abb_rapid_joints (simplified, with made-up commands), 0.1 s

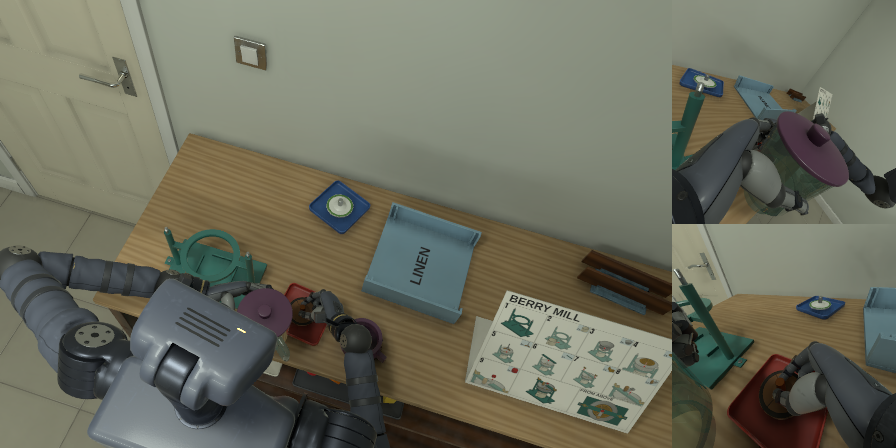R joints -2 20 -21 113 41 -53 29, 436 -43 40, -9 67 -74, 99 13 0, 3, tips 15 35 124, 15 62 125, 7 45 63, -10 43 55, -22 42 51. L joints 54 63 -97 124 6 11 122, 329 33 168, -42 -86 -31, -90 44 -2, 96, tips 15 10 123, 21 -110 121, 4 -109 123, -13 -106 122, -28 -104 102. Torso joints 786. Base. Camera -96 -194 1399, 51 9 -85, 31 -95 8
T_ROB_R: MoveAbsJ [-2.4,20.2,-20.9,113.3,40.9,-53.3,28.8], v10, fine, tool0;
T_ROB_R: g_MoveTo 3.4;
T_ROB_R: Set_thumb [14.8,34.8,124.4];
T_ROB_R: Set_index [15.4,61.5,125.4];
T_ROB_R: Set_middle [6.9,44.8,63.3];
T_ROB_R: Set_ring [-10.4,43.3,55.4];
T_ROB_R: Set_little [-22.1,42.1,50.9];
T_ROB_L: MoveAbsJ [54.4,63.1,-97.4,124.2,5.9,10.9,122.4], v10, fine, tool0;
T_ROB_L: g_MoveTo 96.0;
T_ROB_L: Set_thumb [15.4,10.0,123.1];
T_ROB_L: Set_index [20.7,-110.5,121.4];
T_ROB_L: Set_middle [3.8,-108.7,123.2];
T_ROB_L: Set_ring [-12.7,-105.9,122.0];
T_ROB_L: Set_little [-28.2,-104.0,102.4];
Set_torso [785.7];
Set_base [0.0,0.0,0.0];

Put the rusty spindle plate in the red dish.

T_ROB_R: MoveAbsJ [-2.4,20.2,-20.9,113.3,40.8,-53.4,28.9], v10, fine, tool0;
T_ROB_R: g_MoveTo 7.5;
T_ROB_R: Set_thumb [14.8,31.8,124.4];
T_ROB_R: Set_index [15.4,65.5,125.4];
T_ROB_R: Set_middle [6.8,44.8,63.2];
T_ROB_R: Set_ring [-10.2,42.8,55.5];
T_ROB_R: Set_little [-21.6,42.1,50.9];
T_ROB_L: MoveAbsJ [54.4,63.1,-97.4,124.3,6.0,11.0,122.4], v10, fine, tool0;
T_ROB_L: g_MoveTo 89.9;
T_ROB_L: Set_thumb [16.2,-40.0,120.1];
T_ROB_L: Set_index [20.1,-64.4,125.5];
T_ROB_L: Set_middle [4.6,-90.1,125.0];
T_ROB_L: Set_ring [-12.5,-94.0,124.5];
T_ROB_L: Set_little [-28.0,-104.3,102.8];
Set_base [0.1,0.0,0.0];
